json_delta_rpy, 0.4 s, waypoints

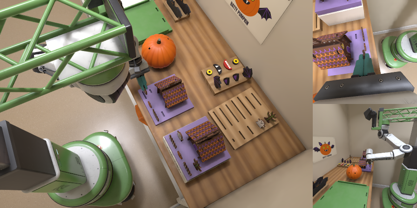R 477 116 118, 1 -58 -82, -100 -2 0, 5. Base. Camera 331 -333 1076, 16 33 -93, 90 -43 0

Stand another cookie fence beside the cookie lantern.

{"arm": {"position": {"x": -1.0, "y": 2.5, "z": -48.5}, "rotation": {"roll": 0.3, "pitch": 0.0, "yaw": 0.0}, "grip": 0.04}}
